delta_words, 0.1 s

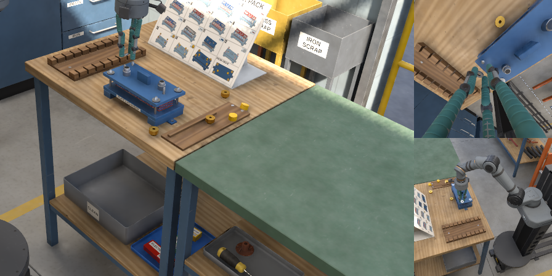R -165 827 1640, -5 100 3, 73 6 -68, 25. Base. Camera 1812, 6 57 82, 100 -10 0

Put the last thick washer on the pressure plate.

R right 4 down 3 near 1 close 9
